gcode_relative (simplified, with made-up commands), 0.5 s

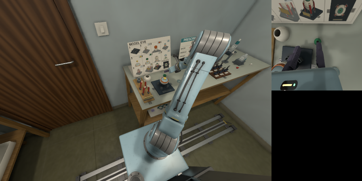R 522 -352 91, 66 18 -73, 26 -97 -1, 46. Base. Camera 11 158 602, 59 -22 -78, -35 -94 0

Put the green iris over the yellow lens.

G91 G1 X12.8 Y-15.1 Z-36.1 A0.4 B-2.8 C-4.7 S45.7
